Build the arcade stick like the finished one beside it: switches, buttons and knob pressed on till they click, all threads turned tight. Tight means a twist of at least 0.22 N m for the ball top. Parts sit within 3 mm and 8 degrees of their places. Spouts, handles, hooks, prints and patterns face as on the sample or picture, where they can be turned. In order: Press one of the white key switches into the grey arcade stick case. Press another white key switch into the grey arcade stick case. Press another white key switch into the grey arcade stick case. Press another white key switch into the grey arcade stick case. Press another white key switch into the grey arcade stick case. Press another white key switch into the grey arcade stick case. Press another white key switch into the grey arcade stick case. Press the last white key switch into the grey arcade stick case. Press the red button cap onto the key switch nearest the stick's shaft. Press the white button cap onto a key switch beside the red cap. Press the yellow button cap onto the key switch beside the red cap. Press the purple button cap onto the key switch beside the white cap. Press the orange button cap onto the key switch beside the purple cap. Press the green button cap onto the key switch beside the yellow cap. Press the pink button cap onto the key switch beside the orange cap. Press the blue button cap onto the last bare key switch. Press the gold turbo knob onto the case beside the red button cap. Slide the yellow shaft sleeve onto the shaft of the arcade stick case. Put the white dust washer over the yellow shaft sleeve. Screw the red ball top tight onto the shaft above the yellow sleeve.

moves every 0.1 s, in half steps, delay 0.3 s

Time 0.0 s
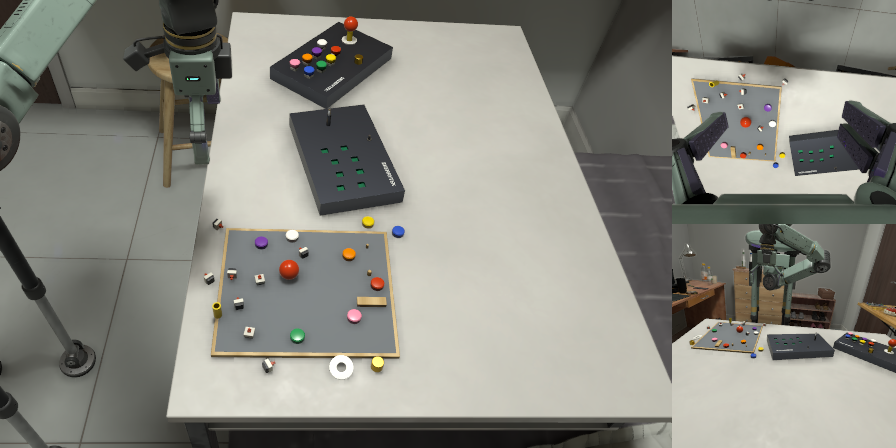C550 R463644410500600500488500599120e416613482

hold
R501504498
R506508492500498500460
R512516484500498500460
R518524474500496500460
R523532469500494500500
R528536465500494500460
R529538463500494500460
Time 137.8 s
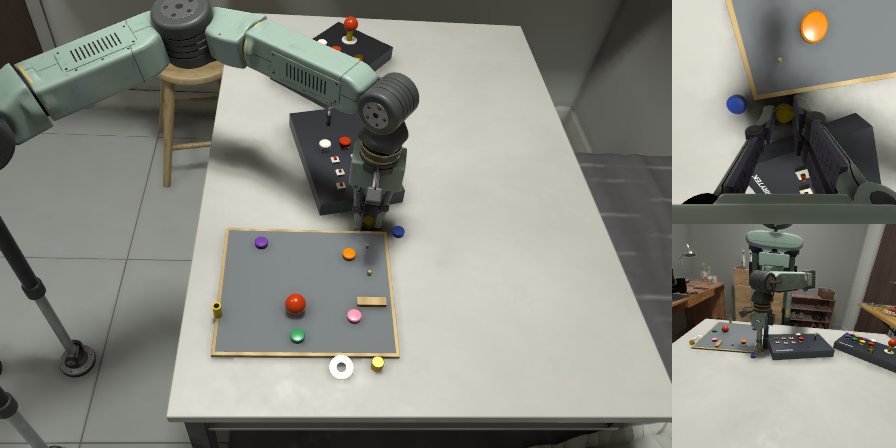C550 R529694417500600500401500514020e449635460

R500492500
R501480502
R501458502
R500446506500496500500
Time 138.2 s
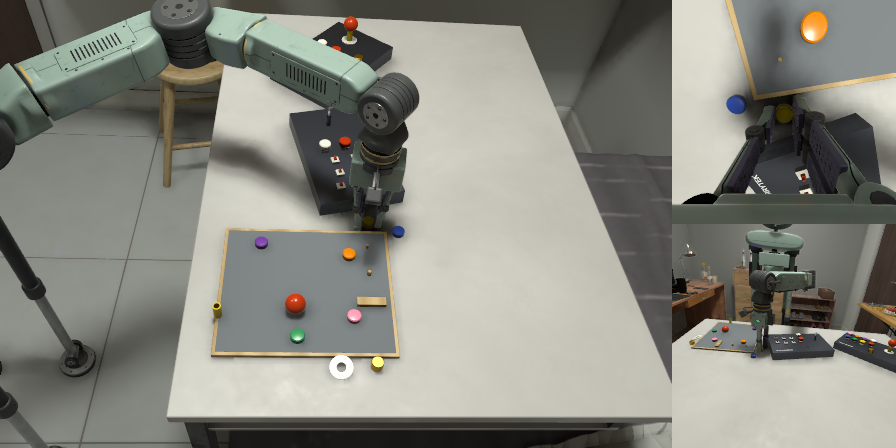C550 R529694417500600500401500514020e449635460

R497444519500488500500
R493454535500478500500
R489468551501470502500
R489480557501464502500
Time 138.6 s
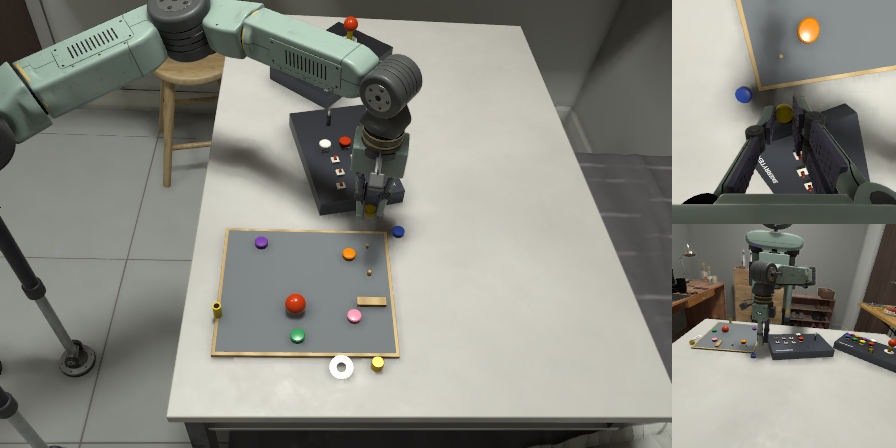C550 R528684418500600500401500510020e448630460

R488488561500462500500
R486492564500460500500
R486494564500462500500
R488496561500462500500
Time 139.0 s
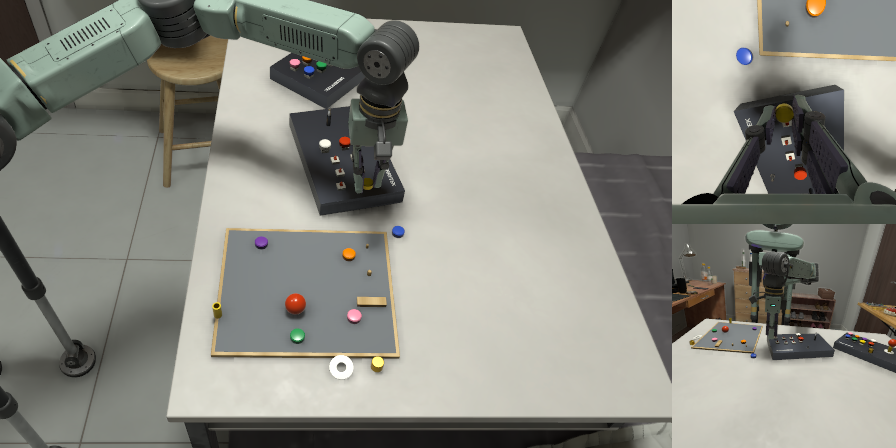C550 R526679430500600500401500486020e444627465

R489500559500464500500
R489500553500466500500
R492502539500476500500
R496504524502486499500
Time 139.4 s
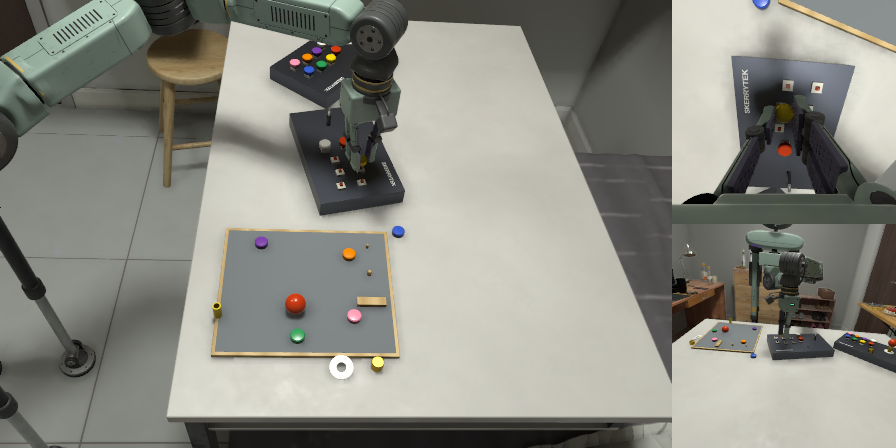C550 R524678443500600500408500460020e438626471

R499504511
R499502502501498502500
hold
hold
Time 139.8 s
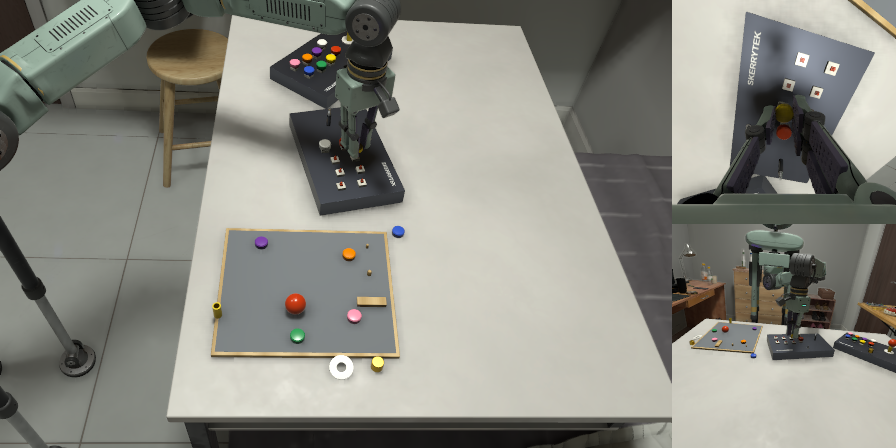C550 R523678448500600500414501449020e436626473

hold
R501510504
R502518506
R502522506
R501516502499500498500
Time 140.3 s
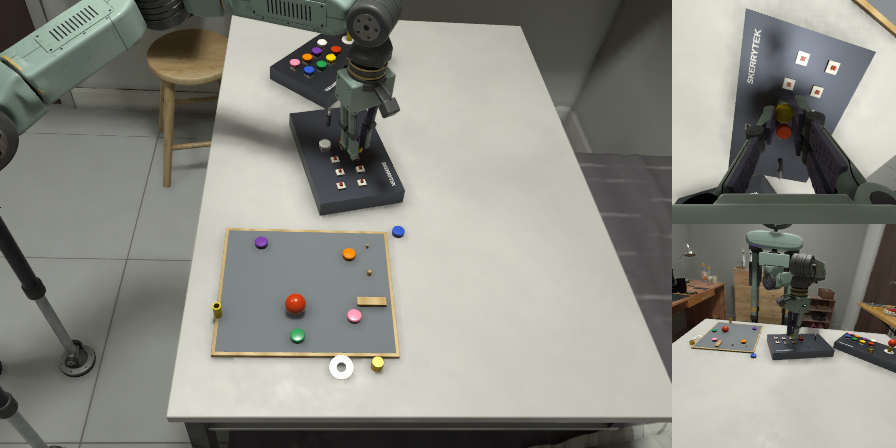C550 R523678448500600500414500449020e436627473

R500508500
hold
hold
R500506500
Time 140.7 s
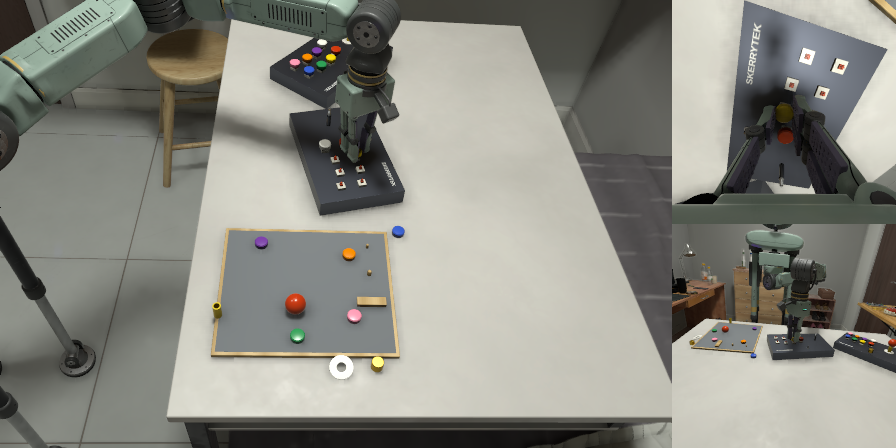C550 R523682449500600500414500449020e436628474

R500512500
R500518500
R500524500
R500530500
R500536500
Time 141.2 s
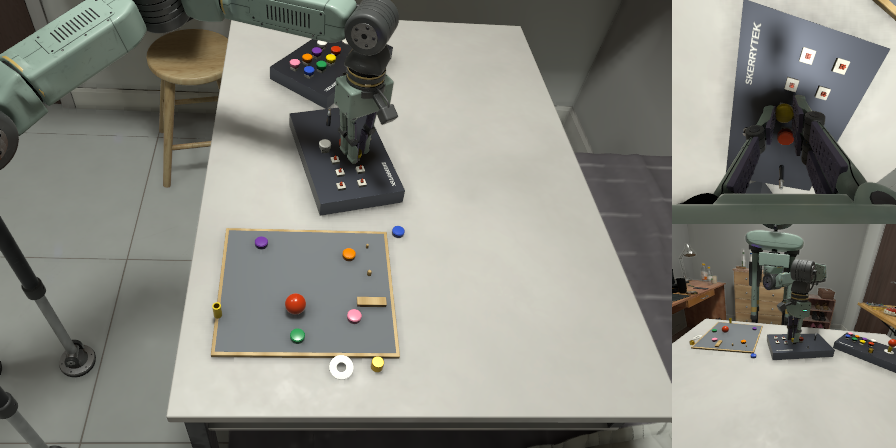C550 R523683449501600500414500449019e436628474

hold
hold
R500544500
R500548500
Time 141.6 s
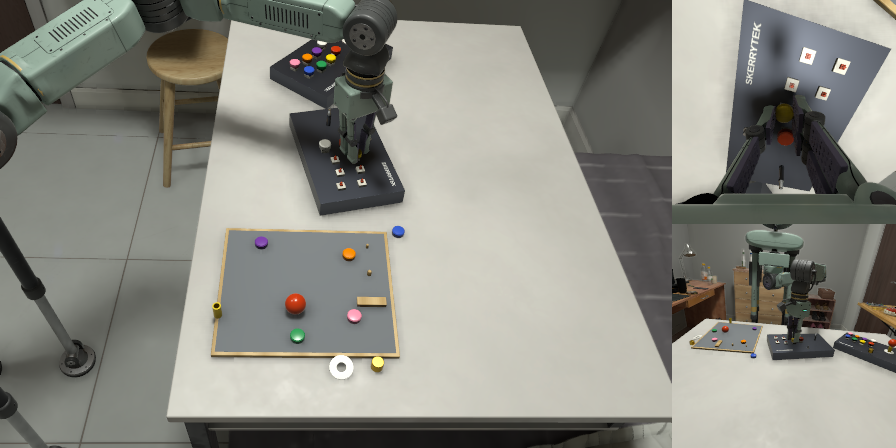C550 R523683449502600500414501449019e436629474

R500548500
hold
hold
R500524500
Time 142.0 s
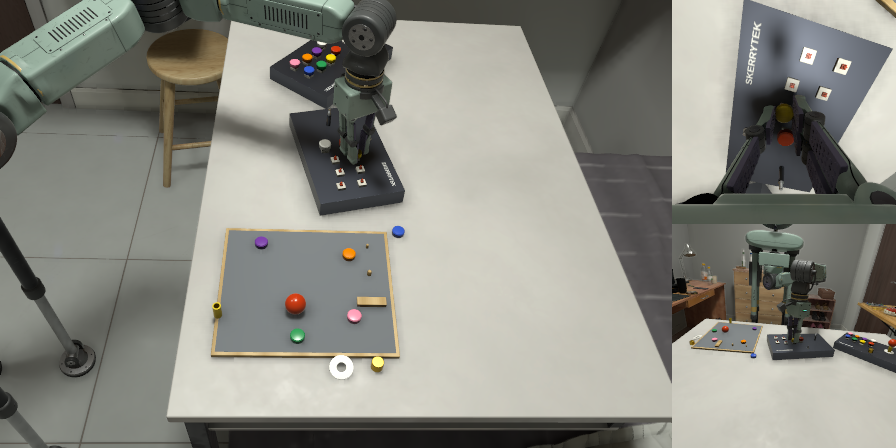C550 R523683449502600500414502449019e436629475

R500506500499500504510
R499502498499500504506
R499498498
hold
hold
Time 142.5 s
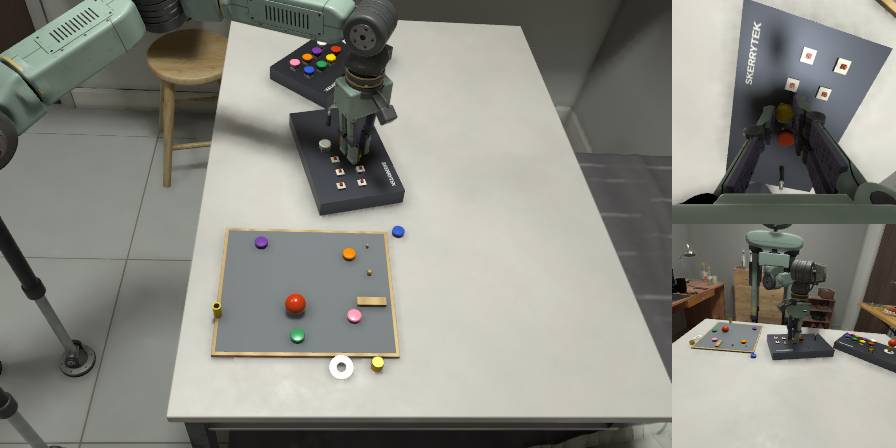C550 R523684449500600500414500449025e436629474

hold
R500492500
R497484497500500500509
R487476483500496500500
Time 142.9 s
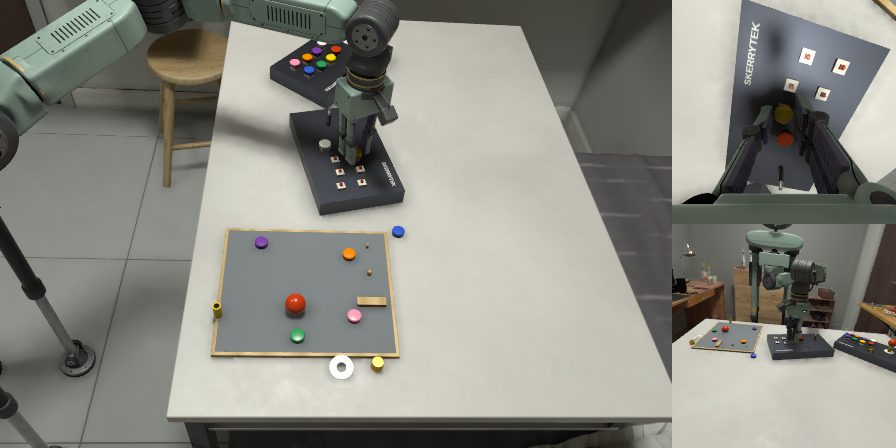C550 R523683449500600500414500449026e436629474

R472478466500494500500
R454484444500490500500
R441496429500486500500
R437506420500484500500
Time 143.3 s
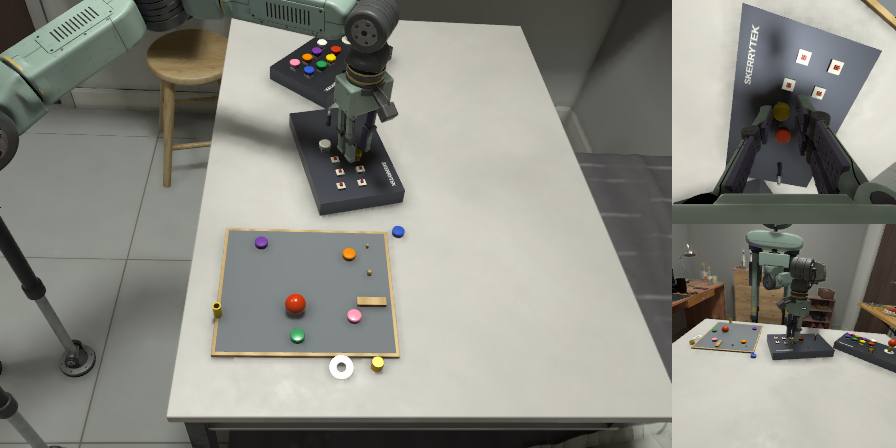C550 R521680447500600500415500447034e434626475

R434512418500486500500
R434516416501486502500
R431518415499484502500
R434520416498484501500
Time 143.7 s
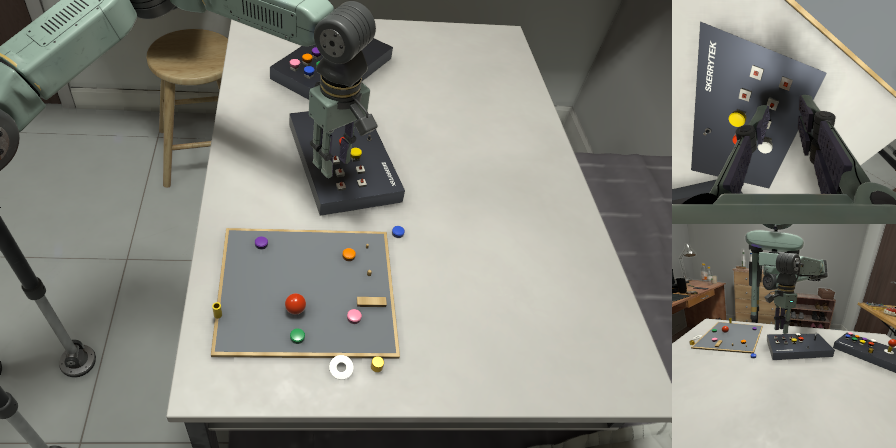C550 R509679432501600500420501439035e430622477

R432522419498484501500e507518502
R437522422498486501500e514524498
R443520428499488502500e516514491
R459514447501490502500
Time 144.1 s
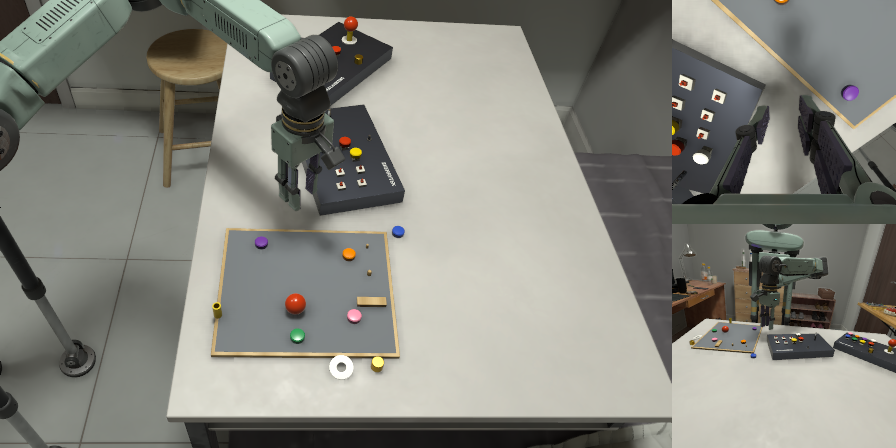C550 R495683415501600501427501431035e429621477

R472508466
R487506483498496501500
R496502495
hold
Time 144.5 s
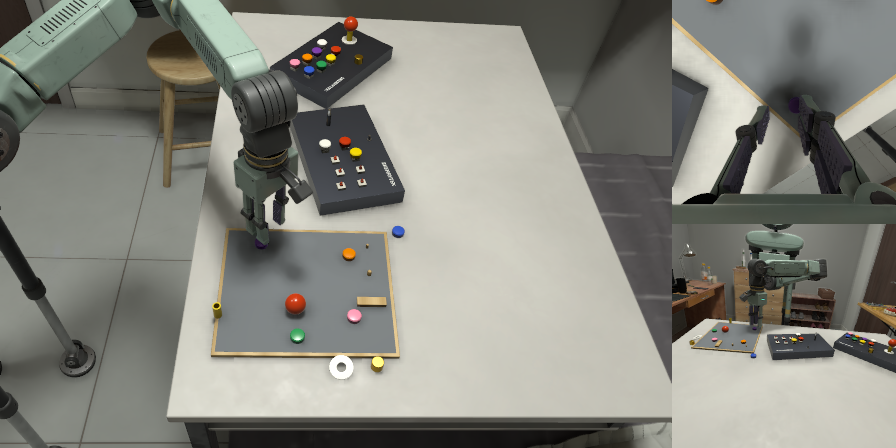C550 R484686402500600501433501425035e432622475

hold
R498506501
R498512501
R498520501
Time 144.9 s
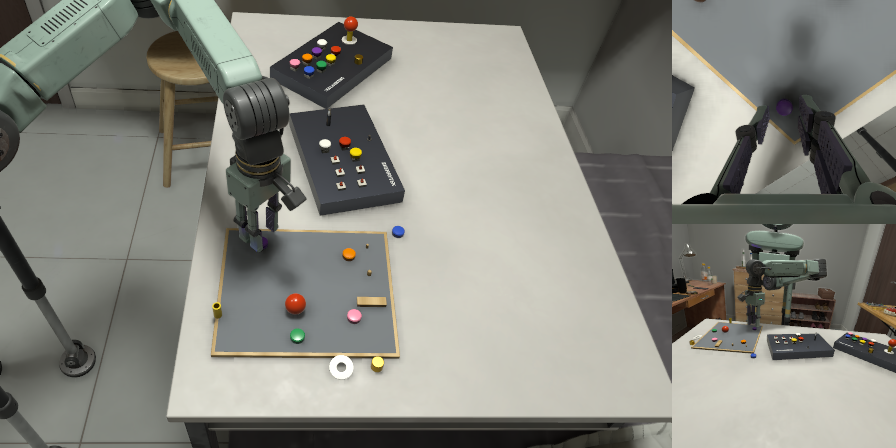C550 R483687401500600500434500425035e432623475

R501522502
R500518500
R500512500500500500478
R500508500
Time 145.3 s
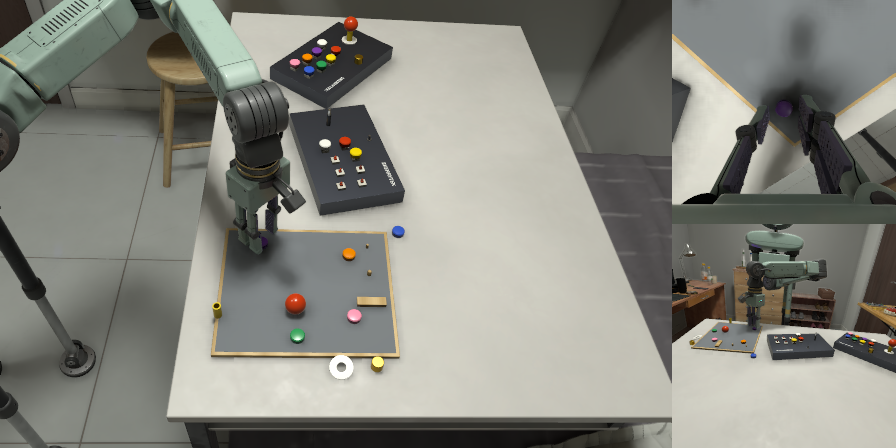C550 R483690401500600500434500425035e432624476

hold
R500502500
hold
hold
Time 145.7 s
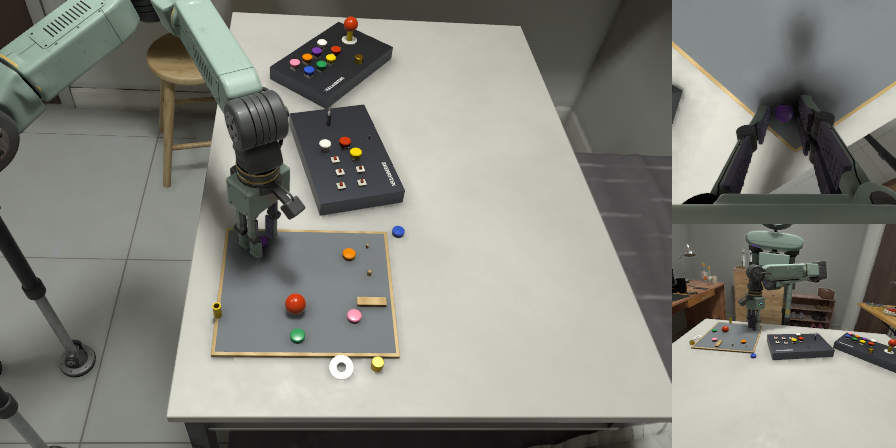C550 R483692401500600500434500425028e432625476

hold
hold
R503494503500500500490
R508486512
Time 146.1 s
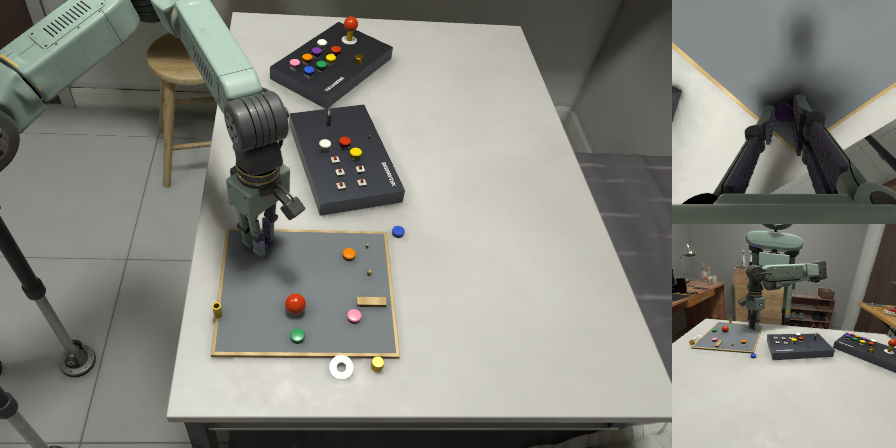C550 R483692401500600500434500425020e432625476

R521476532
R535470551500498500500
R548470570
R556474582500498500500
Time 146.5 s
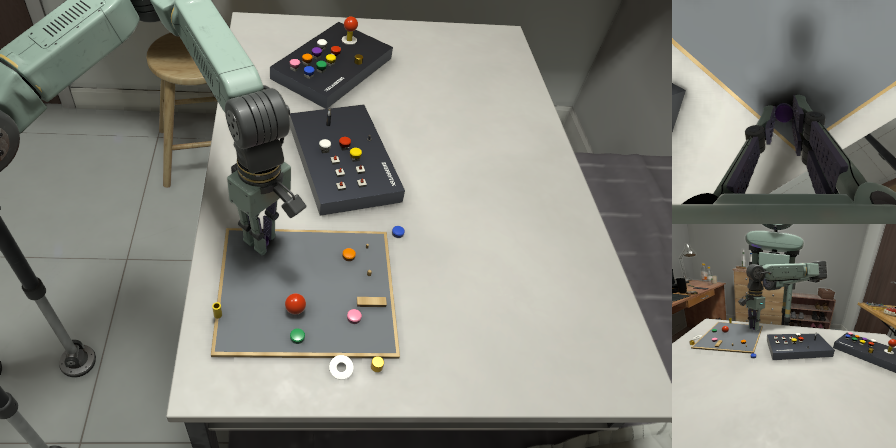C550 R484690403500600500434500425020e431624477

R560476590500496500500
R560476590
R560476590502496499500
R560478590501494498500
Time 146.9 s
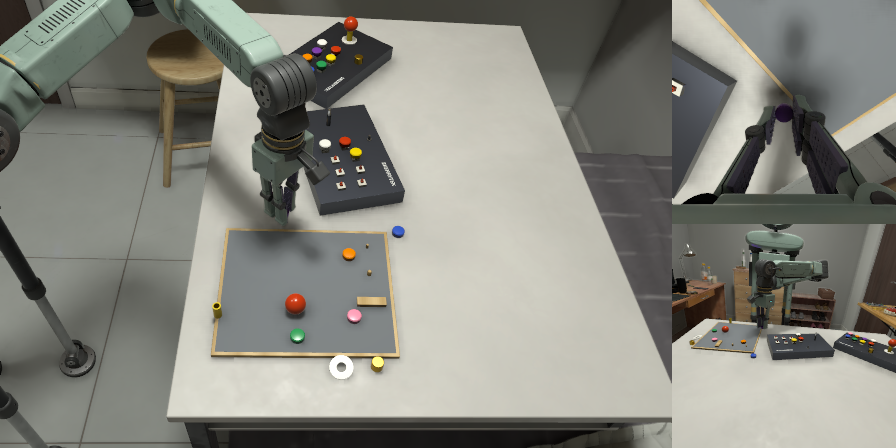C550 R494684418499600499435499424020e428624480

R556482584
R549488574
R537496554502500499500
R523502533
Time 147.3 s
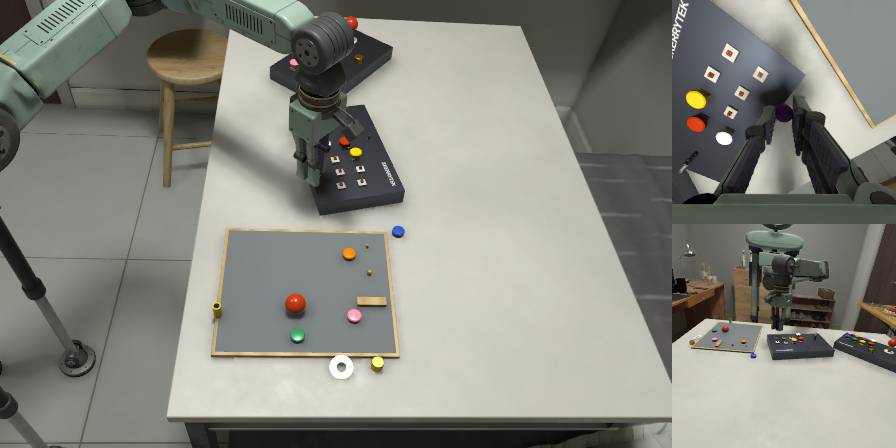C550 R506680436500600499438499421020e428625480

R509502512
R503500503
hold
hold
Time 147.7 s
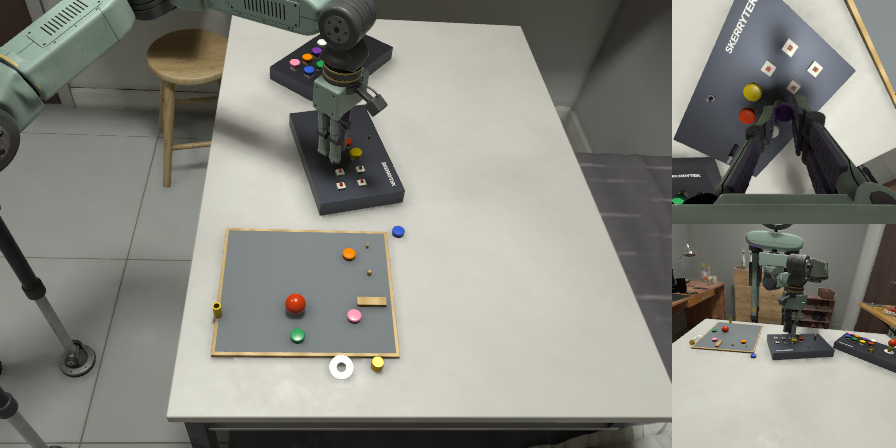C550 R513679446500600500438500421020e429626479

R499510502
R498518507
R498520507
R499516502
R500510500
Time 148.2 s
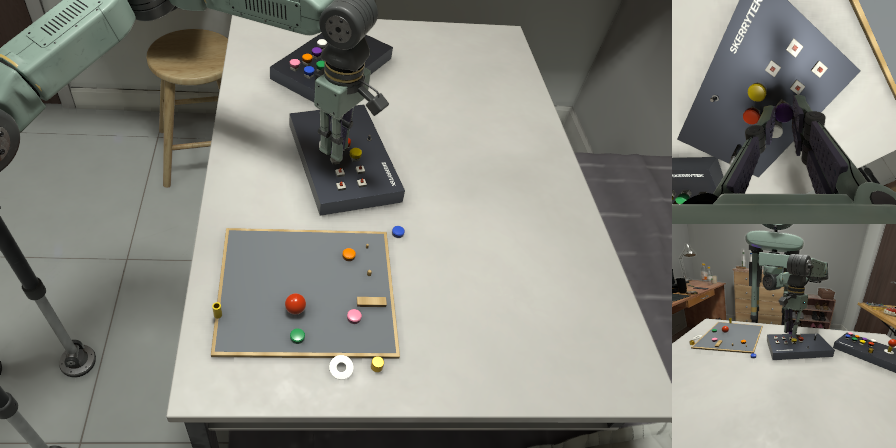C550 R513680446500600500438500421020e429627479

hold
hold
hold
R500508500
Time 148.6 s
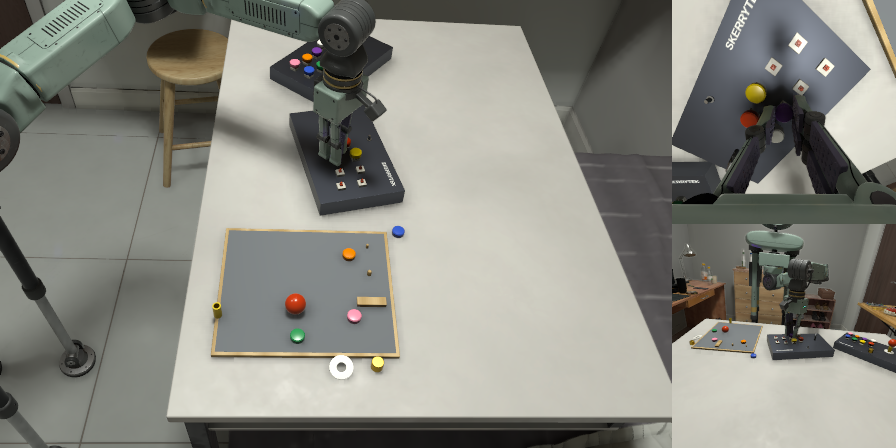C550 R513683447500600500438500421020e429628480

R500516500
R500524500
R500532500
R500540500
R500546500
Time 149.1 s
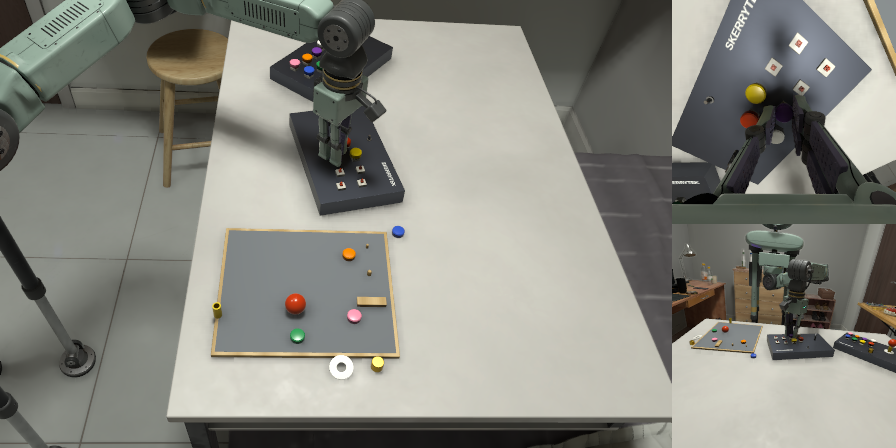C550 R513683447501600500438501421020e429628480

R500548500
hold
hold
R500526500
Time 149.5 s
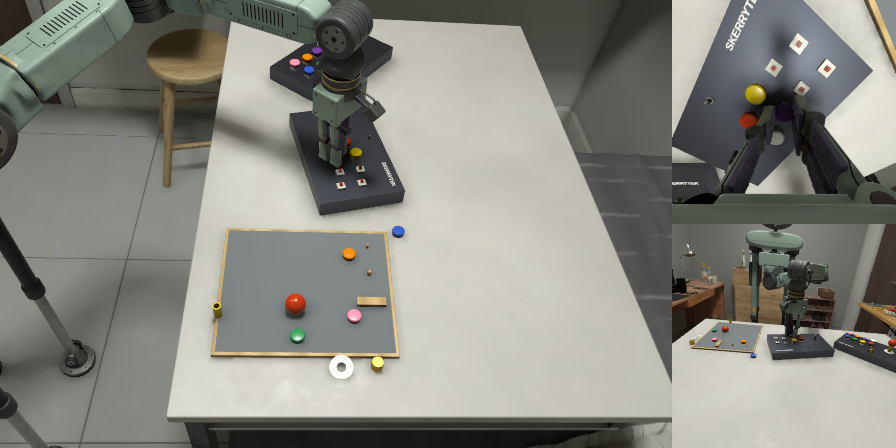C550 R513683447502600500438501421020e429628480

R500506500499500504510
R500502500499500504506
hold
hold
hold
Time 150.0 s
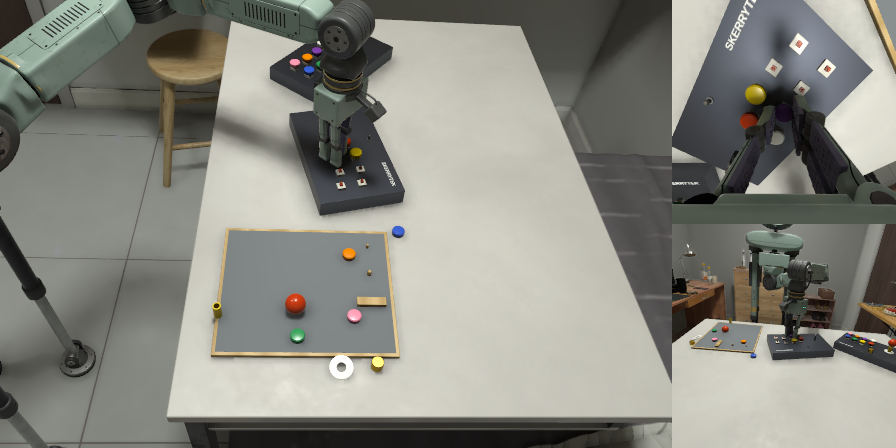C550 R513683447500600500438500421020e429628480

hold
hold
hold
R500492500
